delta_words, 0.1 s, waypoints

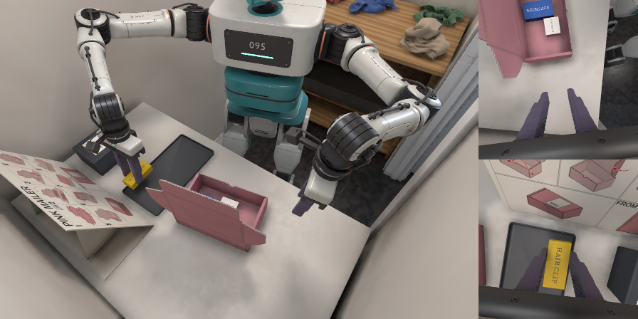R -356 725 487, -7 99 -12, -85 0 52, 41. L 126 599 316, -16 98 7, 40 0 92, 36. Base. Camera 800, -3 80 60, 100 3 0

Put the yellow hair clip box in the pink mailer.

R right 49 up 35 near 8 tipaway 0 close 1 L left 1 down 1 ccw 1 B500500500
